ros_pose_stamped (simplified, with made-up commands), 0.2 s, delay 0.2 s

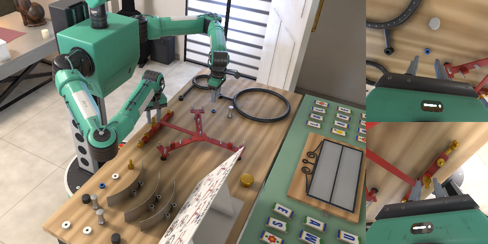R 380 -88 81, 0 -1 -100, -64 -77 1, 32. L 549 210 90, 0 0 -100, 1 -100 0, 42. Base. Camera 1037 -1076 1006, -36 70 -62, 88 48 3
right_pose: {position: {x: 0.3803, y: -0.0875, z: 0.0808}, orientation: {x: 0.941, y: -0.338, z: 0.002, w: 0.004}}
right_gripper: {position: 0.0322}
left_pose: {position: {x: 0.5492, y: 0.2095, z: 0.0896}, orientation: {x: 1.000, y: 0.003, z: 0.001, w: 0.001}}
left_gripper: {position: 0.0420}
base: {forward: 0.0000, left: 0.0000, turn_left: 0.000}

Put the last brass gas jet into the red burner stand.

right_pose: {position: {x: 0.3879, y: -0.1337, z: 0.1420}, orientation: {x: 0.972, y: -0.236, z: 0.006, w: 0.006}}
right_gripper: {position: 0.0425}
left_pose: {position: {x: 0.5490, y: 0.2101, z: 0.0895}, orientation: {x: 1.000, y: 0.003, z: 0.001, w: 0.001}}
